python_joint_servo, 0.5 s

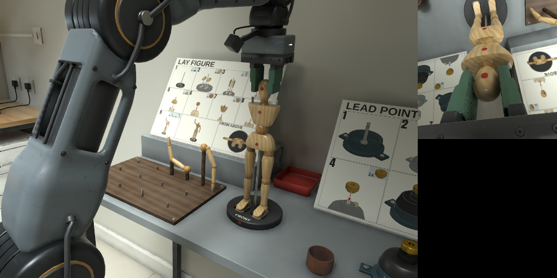R joints 1 17 66 0 93 -5, 530 -6 305, 9 1 -100, -7 100 0, 29. Torso joints 328. Base. Camera -28 -338 387, 72 63 -31, 67 -75 3
arm.servo_j([0.015, 0.292, 1.145, 0.008, 1.618, -0.085])
arm.gripper.move(0.029)
torso.move(0.328)
base.move(0.000, 0.000, 0.000)

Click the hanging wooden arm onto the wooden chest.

arm.servo_j([0.016, 0.284, 1.129, 0.008, 1.643, -0.085])
arm.gripper.move(0.042)
